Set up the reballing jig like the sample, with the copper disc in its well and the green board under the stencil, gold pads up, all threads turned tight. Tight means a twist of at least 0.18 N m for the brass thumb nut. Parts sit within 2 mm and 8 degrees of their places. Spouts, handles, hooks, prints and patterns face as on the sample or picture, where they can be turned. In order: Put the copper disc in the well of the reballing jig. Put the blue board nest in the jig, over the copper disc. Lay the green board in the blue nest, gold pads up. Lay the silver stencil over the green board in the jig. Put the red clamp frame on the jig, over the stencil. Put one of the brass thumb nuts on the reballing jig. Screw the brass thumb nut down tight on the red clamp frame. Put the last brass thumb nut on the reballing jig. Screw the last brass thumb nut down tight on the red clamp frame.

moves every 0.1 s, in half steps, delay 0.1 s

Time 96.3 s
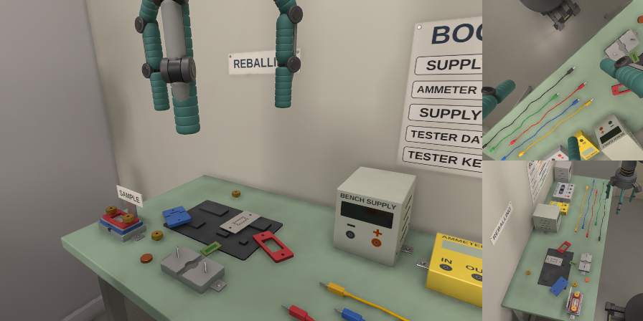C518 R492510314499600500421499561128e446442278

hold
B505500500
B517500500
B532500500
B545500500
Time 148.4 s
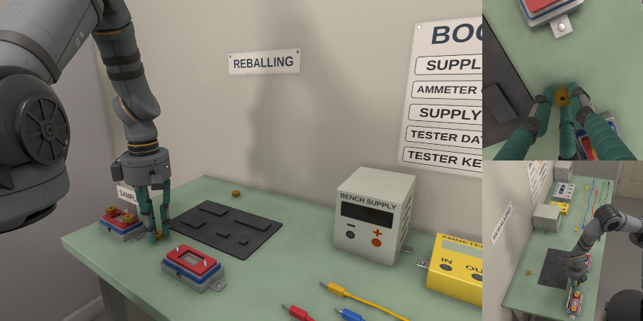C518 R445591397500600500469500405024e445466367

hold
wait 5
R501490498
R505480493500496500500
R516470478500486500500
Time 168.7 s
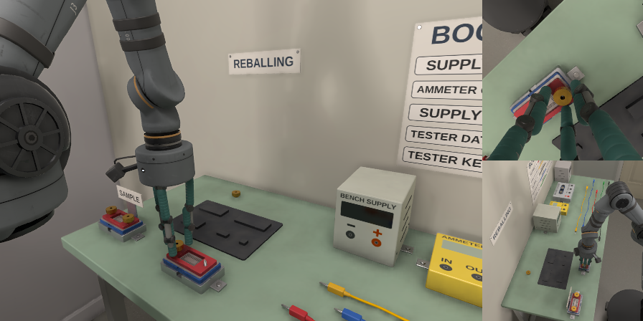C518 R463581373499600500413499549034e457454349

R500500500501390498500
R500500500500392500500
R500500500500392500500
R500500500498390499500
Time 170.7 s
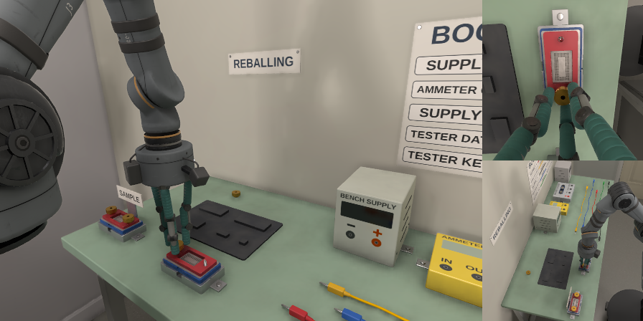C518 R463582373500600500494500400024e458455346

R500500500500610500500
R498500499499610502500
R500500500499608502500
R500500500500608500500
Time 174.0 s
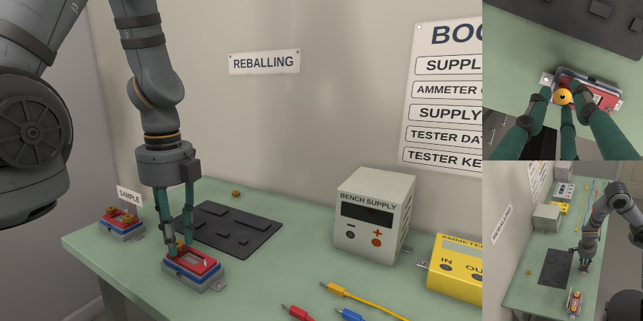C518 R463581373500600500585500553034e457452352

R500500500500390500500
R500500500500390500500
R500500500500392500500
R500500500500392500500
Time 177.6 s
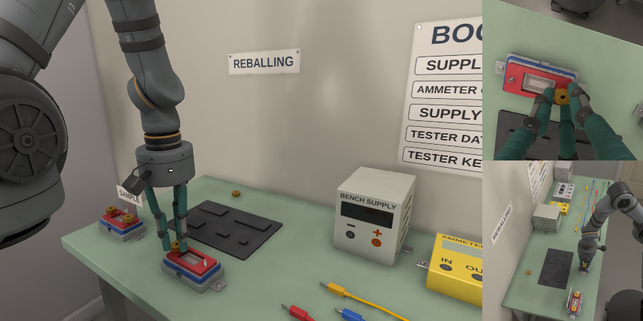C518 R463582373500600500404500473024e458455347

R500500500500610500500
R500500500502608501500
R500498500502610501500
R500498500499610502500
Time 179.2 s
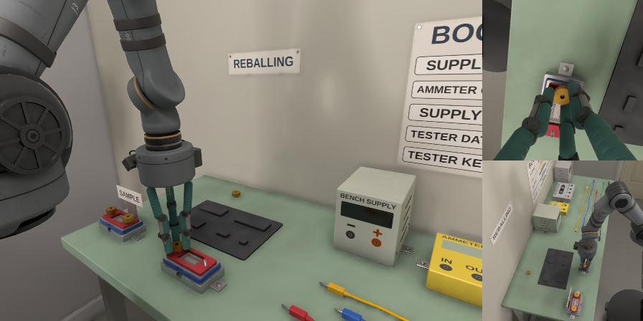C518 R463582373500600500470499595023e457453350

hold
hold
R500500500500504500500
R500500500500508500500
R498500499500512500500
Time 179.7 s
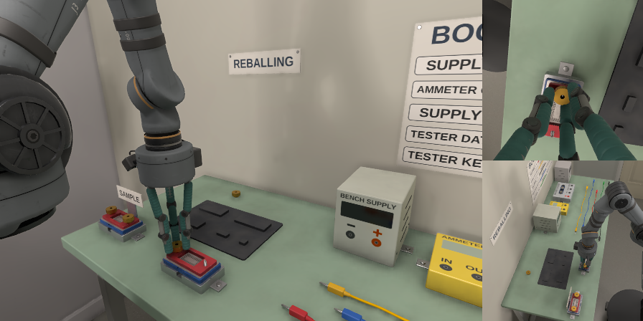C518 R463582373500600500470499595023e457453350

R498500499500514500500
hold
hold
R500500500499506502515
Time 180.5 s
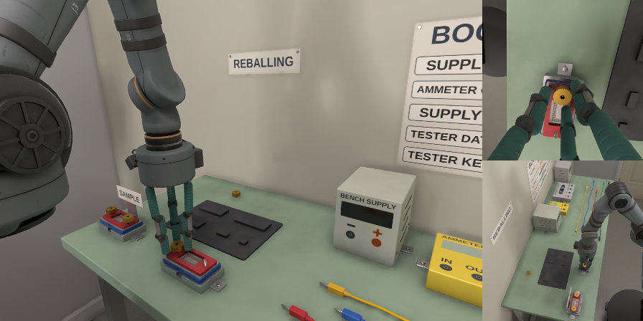C518 R463582373499600500477500597038e457454350

R500500500
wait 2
R501488503500498500506
R504476508501494498500
R509474529503480499500
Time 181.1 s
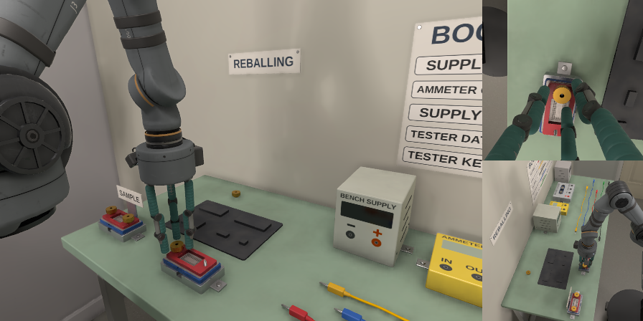C518 R464580374499600500476500597039e457453349

R517482553506462500500
R527492580509446499500
R533500592510438497500
R533506599510434495500
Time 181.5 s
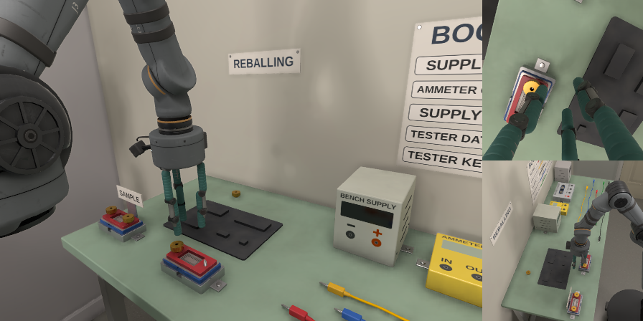C518 R468577387499600505447495585044e458453350

R533508599511432493500
R533508599511432493500
R533508599512434491500
R535510599512434489500
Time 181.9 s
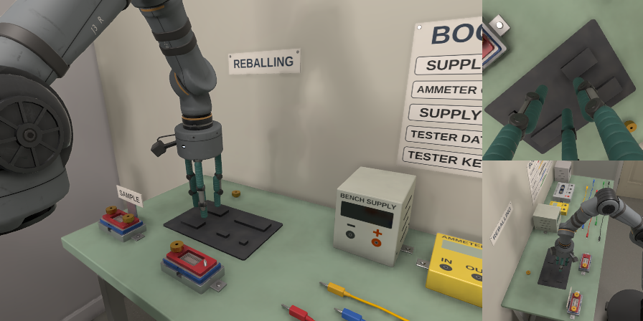C518 R475578409499599512412493547044e462462359

R533510599512432489500
R534508597513432488500
R535508599512434485500
R535510599512436485500
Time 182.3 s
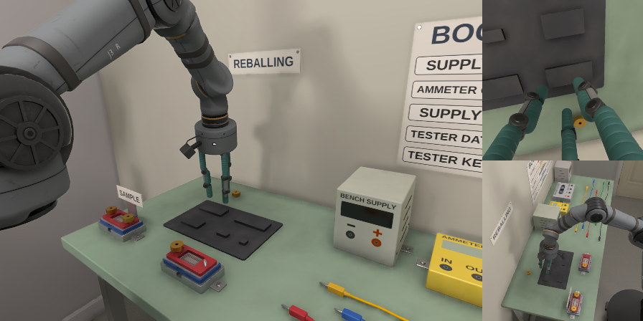C518 R482580430498598519400499498044e466473369

R532510596512436485500
R528510582512446485500
R523512566510458489500
R514514543507474492500
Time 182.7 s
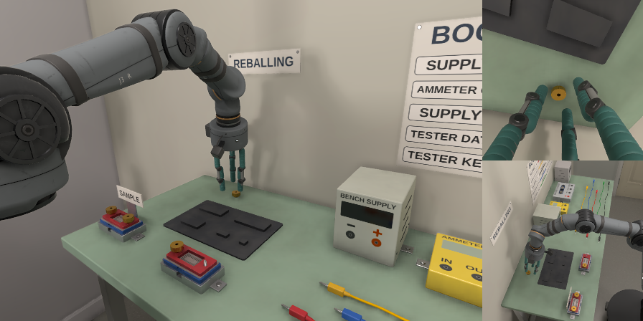C518 R488583449498597525411510456044e468488379

R508514524504488495500
R502508511
R503502503501498498500
hold
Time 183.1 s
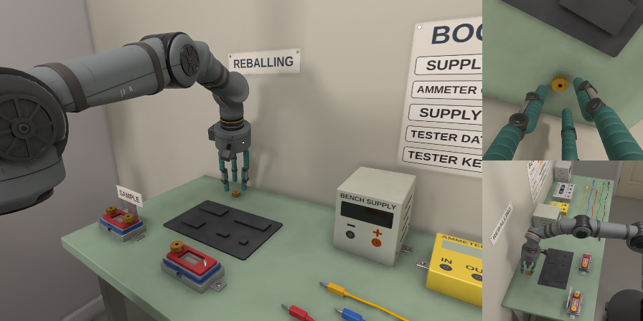C518 R490585454498596527416513448044e468496382

hold
hold
R499502502
R501506503502502501500
R501510503
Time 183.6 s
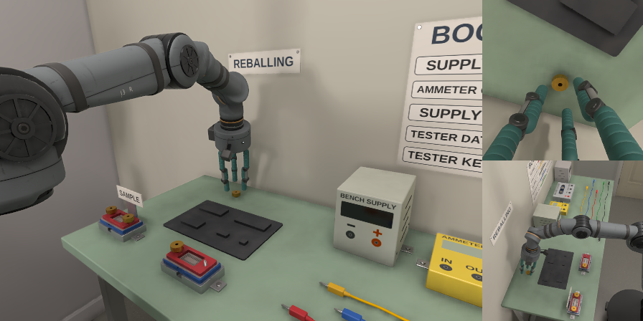C518 R490585454498596527416513448044e468497382

R501512503
R499510504
R499510504
R501510504
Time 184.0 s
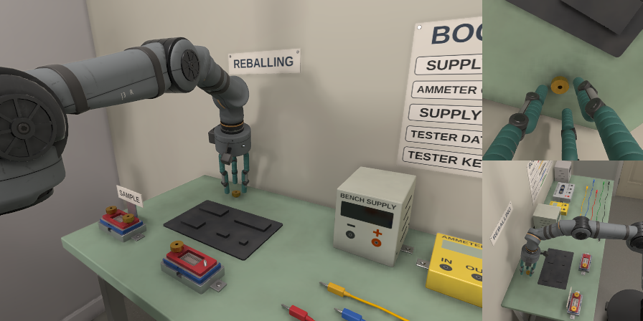C518 R490588455498596528416513448044e468498383

R501510503
R501510503
R499508502
R499504502
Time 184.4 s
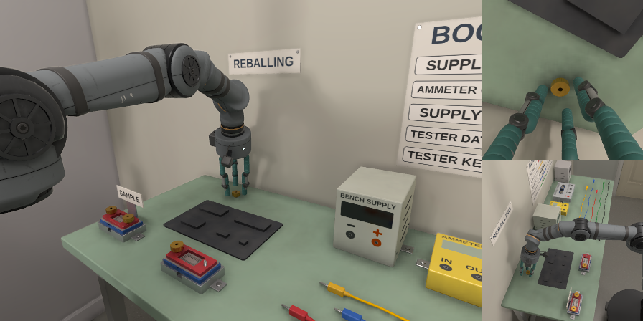C518 R490590455498596528415513448044e468501383

hold
hold
hold
R500500500500500500466
hold
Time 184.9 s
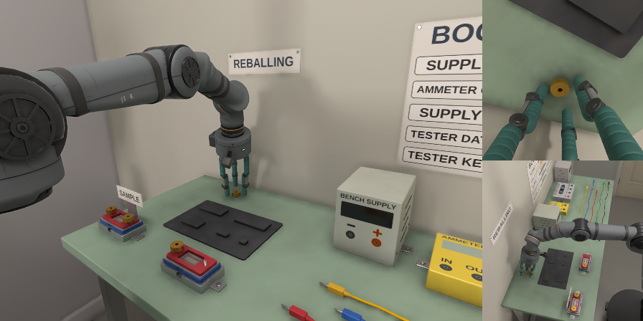C518 R490590456498596528416513448044e468501384

hold
hold
hold
hold
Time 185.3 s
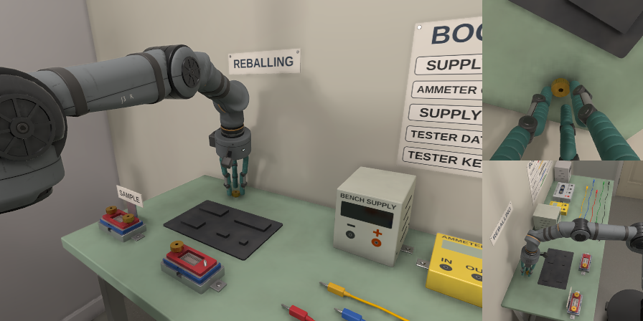C518 R490590456498596528416513448029e468501384

hold
hold
hold
hold
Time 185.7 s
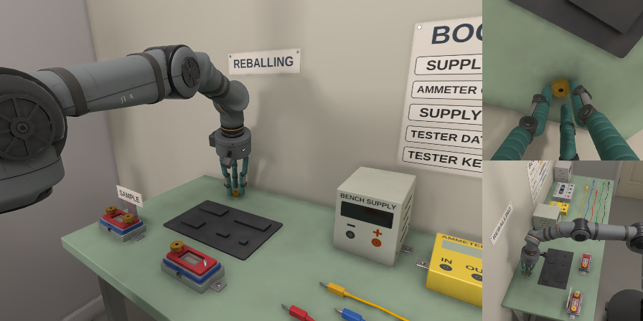C518 R490590456498596528416513448028e468501384

hold
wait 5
R499490497
R499482491500498500500
R497478467498494499500
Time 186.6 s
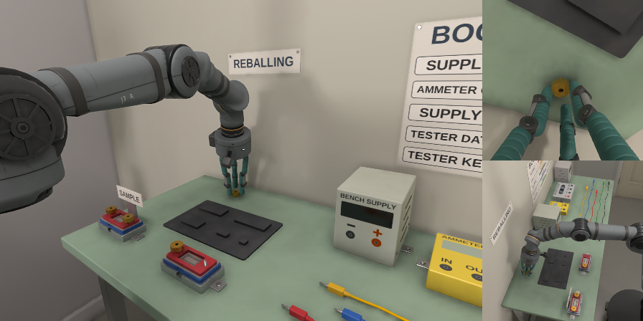C518 R490589455498596528415514448028e468500383

R492480440498490499500
R487480417500488500500
R485484404499486502500
R485488399497484503500
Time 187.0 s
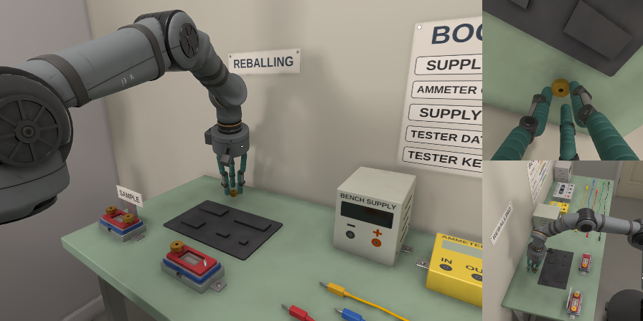C518 R488585444498596528419515443028e470487375

R484490401497482503500
R484492403497482501500e508460429
R484490401497484501500
R485490399497484503500
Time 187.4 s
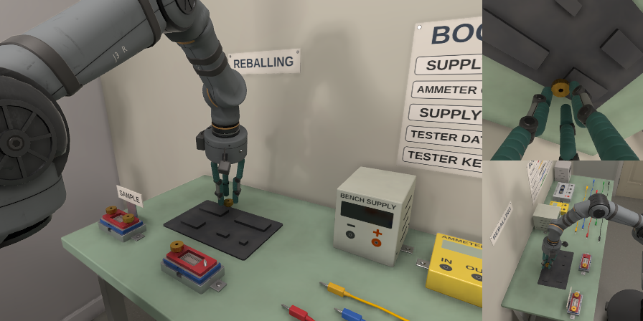C518 R485582423495596527427515433028e472475359

R484490401497484503500
R484492403497482501500
R484490401497482501500
R486490402499484502500
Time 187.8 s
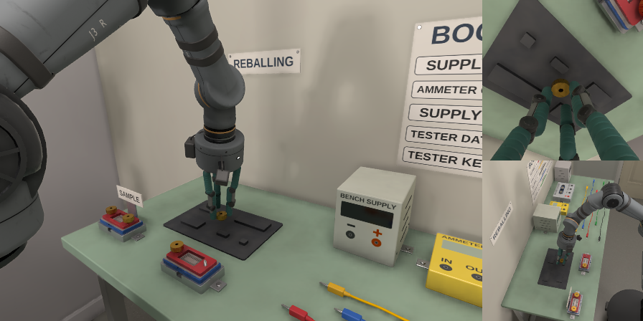C518 R482580401491596526436514425028e472466343

R486490402499484502500
R484490401499484502500
R485492405499484502500
R487494417497486503500
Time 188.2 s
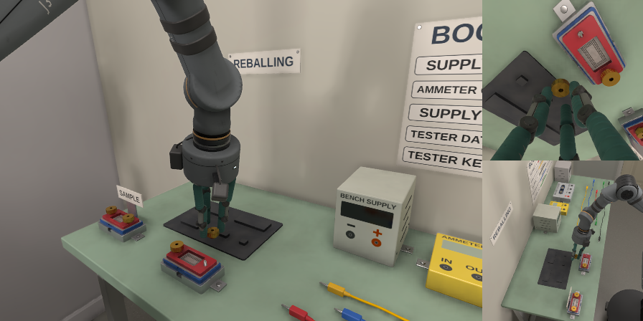C518 R479577379488596525445515418028e471460327

R489498435497488503500
R494504462499492502500
R498508482
R500506494
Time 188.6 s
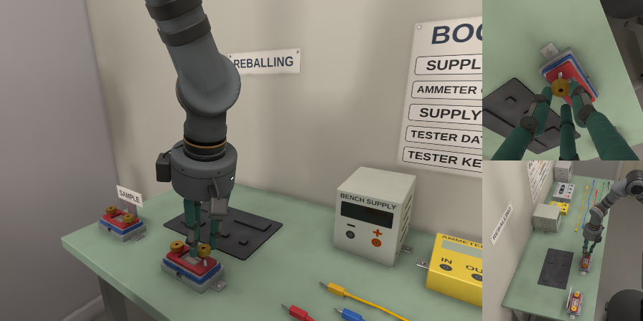C518 R477577365485596524452514413028e470458317

R501502498
hold
hold
R500502500
R501504503501500503500
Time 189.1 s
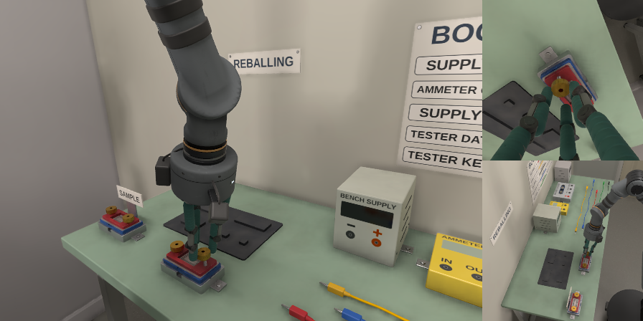C518 R477578364485596524452514413028e471458317

R503506503
R504508501502500501500
R500510500
R498510499
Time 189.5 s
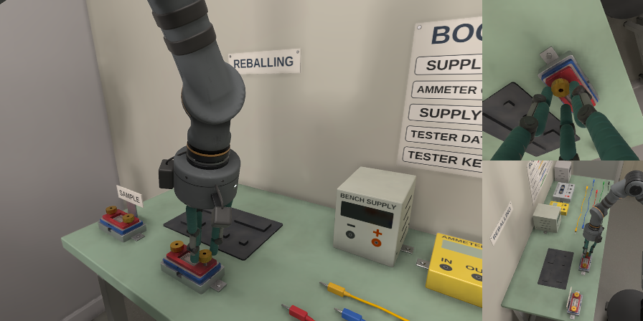C518 R477579364484596524452514413028e472460317

R499510502
R499508502
R499500502
hold
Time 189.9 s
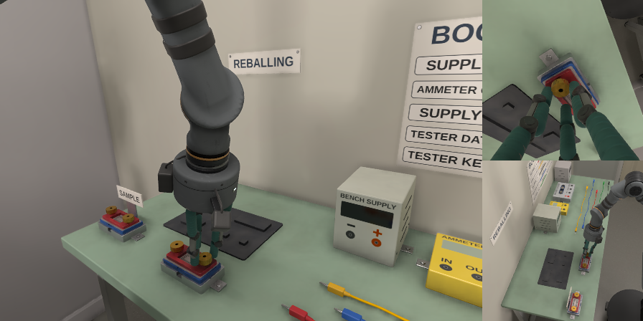C518 R477580364484596525452514413028e472461317

hold
hold
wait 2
R499500502500500500515
hold
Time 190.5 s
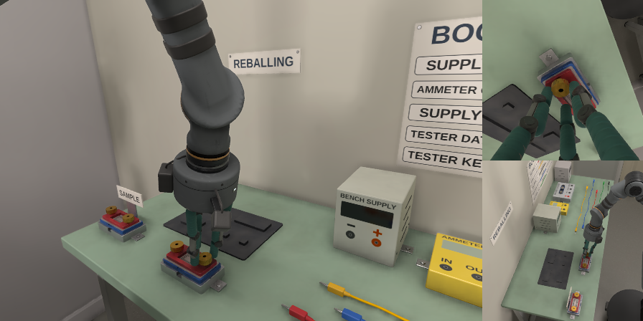C518 R477580364484596525452514413028e472460317

R499500502
hold
hold
hold
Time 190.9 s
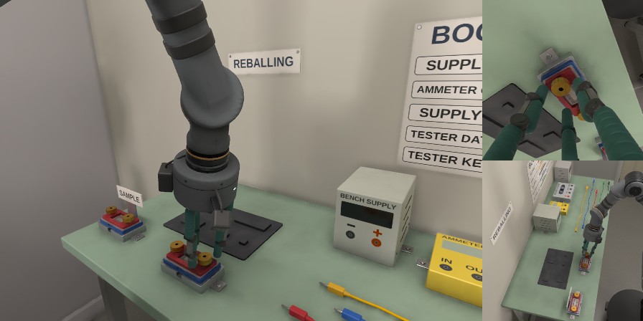C518 R477580364484596525452514413043e472460318

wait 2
R501502496493500495500
R502502494484500490500
R504502495476500485500
R505502493472500484500
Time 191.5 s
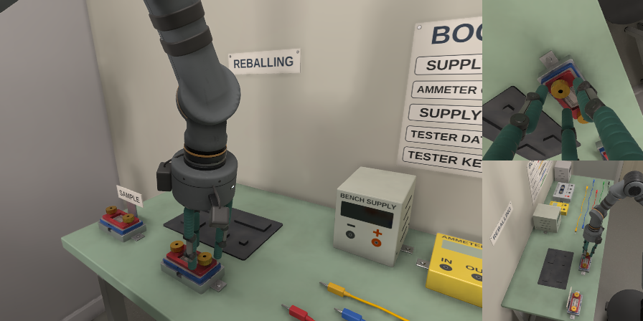C518 R478580363487597520453511413043e471459321

R504502495476500485500
R504502495479500486500
R502502494489500490500
hold
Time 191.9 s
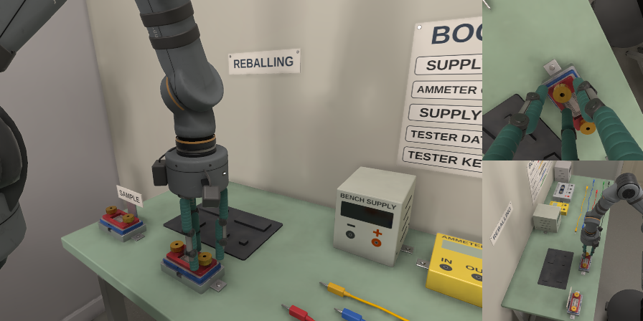C518 R478581362498600502453501412043e468456332

R501500498498500499500
hold
hold
R500500500500464500491
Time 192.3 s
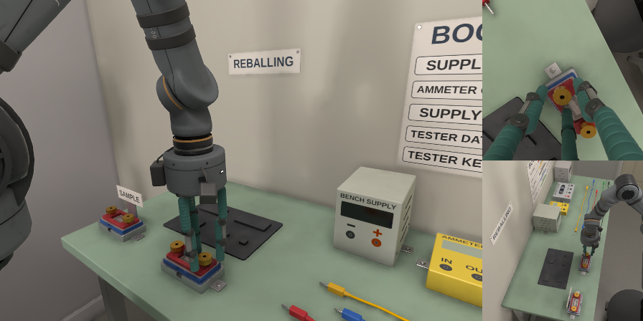C518 R479581362500600500453500412043e467456333

R500500500500428500500
R500500500500416500500
R500500500500414500500
R500500500500414500500
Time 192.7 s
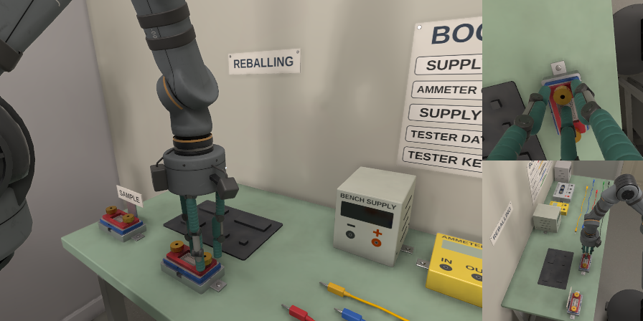C518 R479581362500600500494500400034e467456333

R500500500500414500500
R500500500501414498500
R502500501501428498486
R500500500500496500500
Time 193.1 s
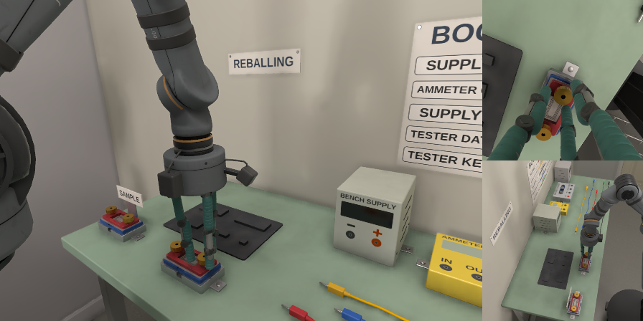C518 R479581362500600500556500417034e467456333

R500500500500570500500
R500500500500604500500
R499500502502610501500
R499500502502610501500e499502496
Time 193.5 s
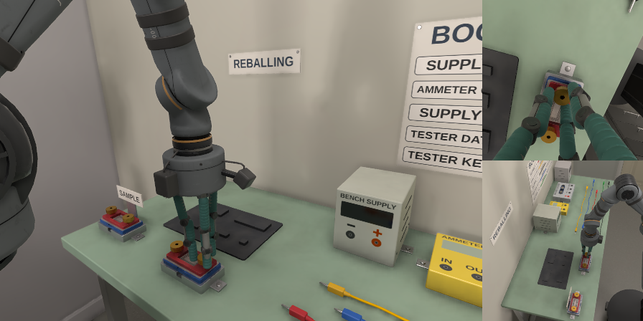C518 R479581361500600500527500404024e467456334

R501500503500610500500
R501500503500610500500
R499500502502610501500
R499498502502608501500
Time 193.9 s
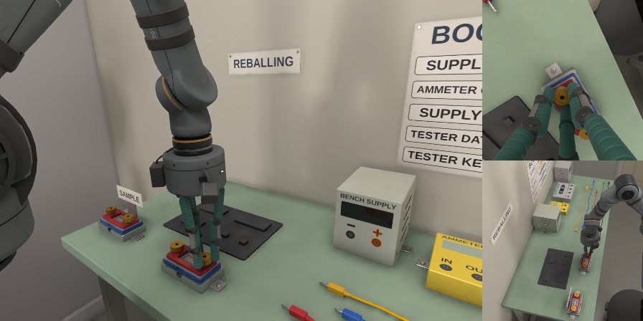C518 R479581362500600500447500415024e467456334

R499498502502610501500
R499498502502610501500
R499498502502608501500
R499498502502608501500e501502498
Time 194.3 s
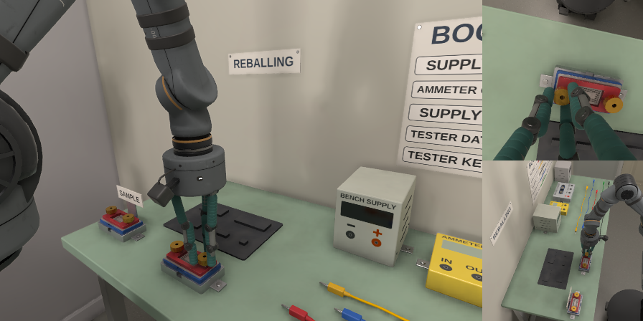C518 R479581362500600500402500482024e467456334

R499498502502610501500
R500498500502610501500
R499498502502610501500
R499498502500610500500
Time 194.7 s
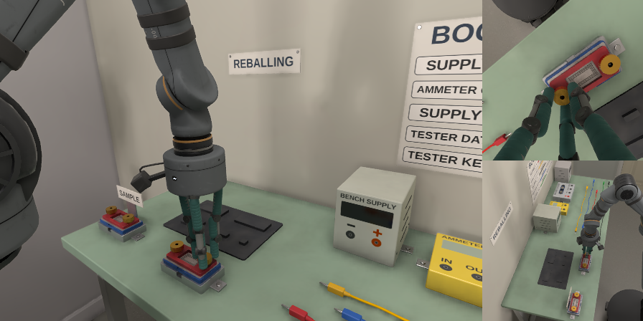C518 R479581362500600500420500560024e467456335

R499498502502608501500
R499498502502608501500e500500494
R499498502500610500500
R497498501500610500500
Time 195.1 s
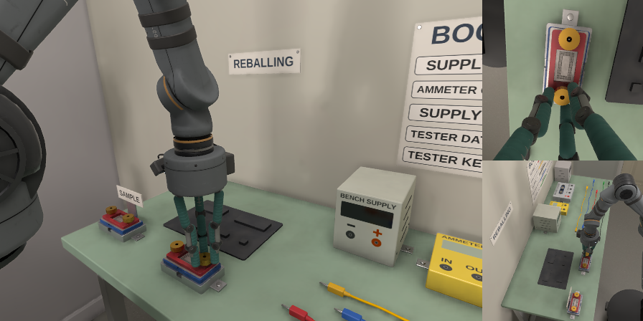C518 R479581362500600500491500600024e468456335

R497498501502608501500
R497498501502608501500
R499498502500610500500
R499498502500610500500
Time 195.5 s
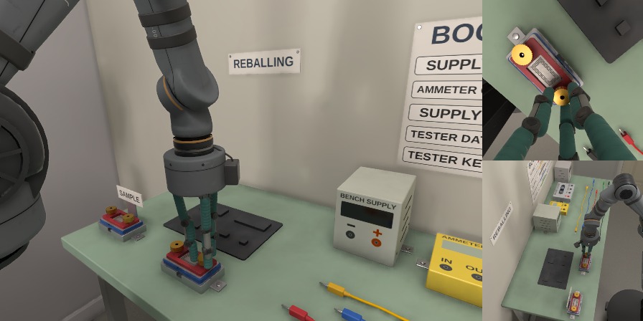C518 R479581361500600500567500574024e468455335

R499498502502610501500e500498494
R499498502502608501500
R499498502500600500500
R499498504500564500500
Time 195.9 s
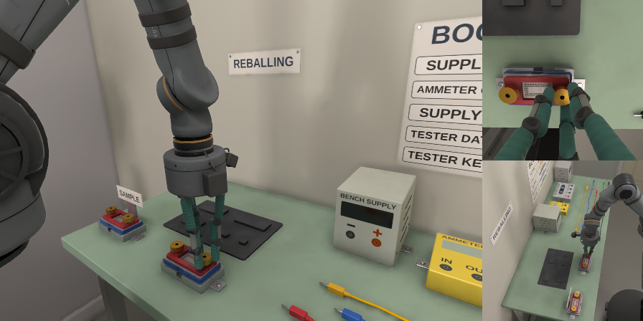C518 R479581361500600500600500500024e468455336

hold
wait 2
R500500500500500500500
hold
hold
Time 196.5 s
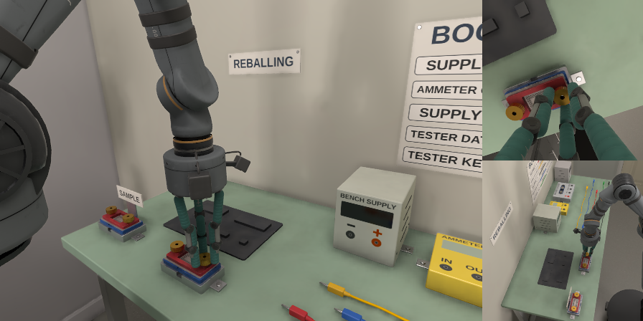C518 R479581361500600500596500471024e468455336

hold
R499498502500452500510
R499498502500406500500
R499498502500392500500
R498500499500390500500
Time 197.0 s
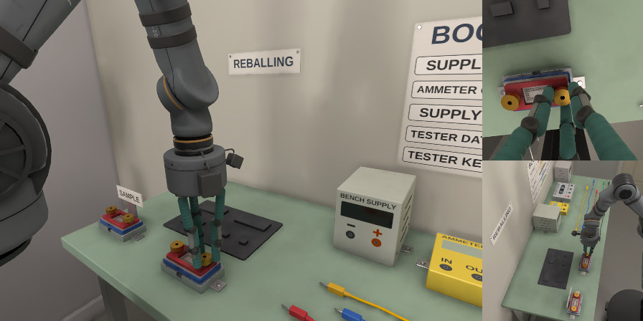C518 R479581362500600500600500506028e468455336

R500500500500390500500
R500500500500390500500
R500500500500392500500
R500500500500392500500
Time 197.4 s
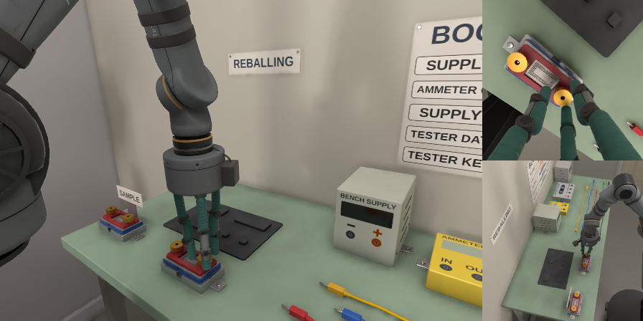C518 R479581362500600500563500578034e467455336

R500500500500390500500
R501500498500390500500
R501500498500392500500
R500500500500392500500e500504494
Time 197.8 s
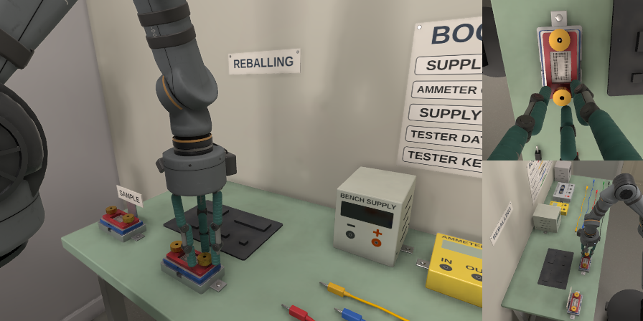C518 R479581362500600500485500599034e467455335

R500500500498390499500
R500500500498390499500
R499500502500392500500
R499500502500392500500
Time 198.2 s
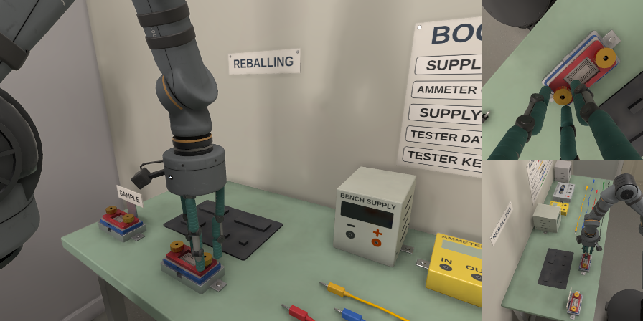C518 R479581362500600500417500555034e467456335

R500500500500390500500
R500500500500390500500
R500500500500392500500
R500500500500392500500
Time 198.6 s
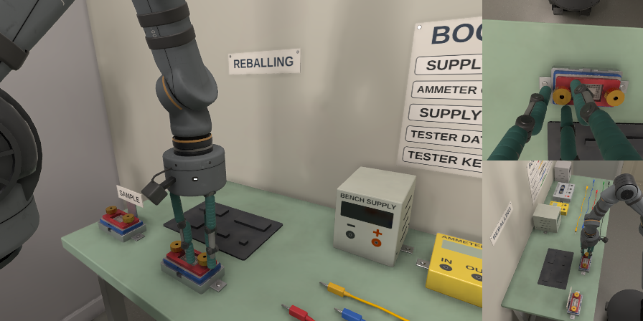C518 R479581362500600500403500476034e467456334

R500500500500390500500
R500500500498390499500e498502495
R500500500498390499500
R501500498500392500500
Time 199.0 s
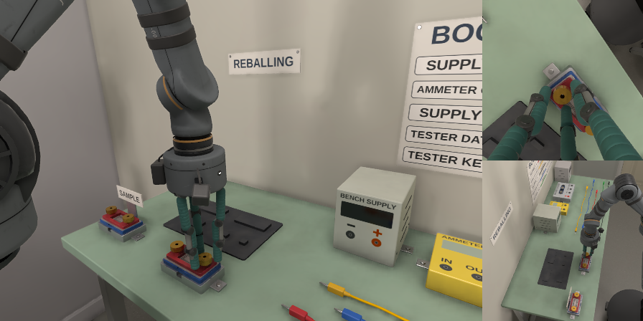C518 R479581362500600500452500412034e467456334

R500500500500392500500
R500500500500390500500
R500500500500390500500
R502500501500406500487
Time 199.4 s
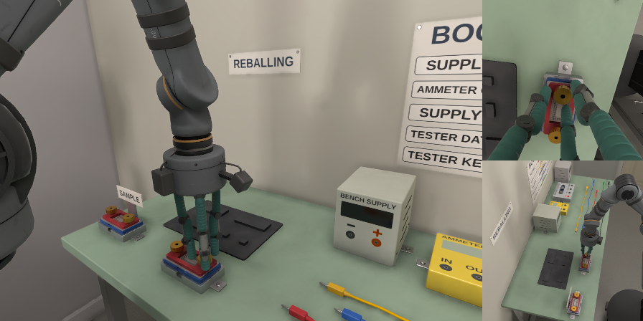C518 R478581362500600500533500405034e467456334

R500500500500484500500
R500500500500566500500
R500500500500602500500
R499500502501608498500e496504494
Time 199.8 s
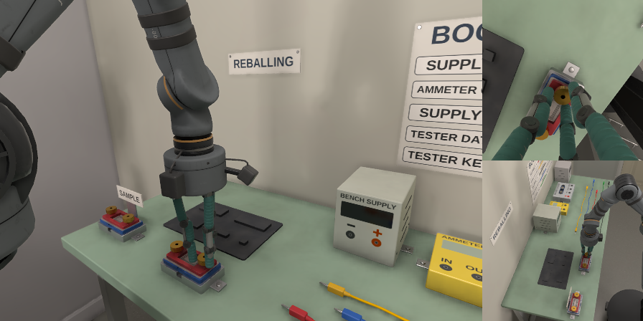C518 R479581362499600500546500411025e467456334

R499500502500610500500
R500500500502610501500
R500500500500610500500
R500500500500610500500
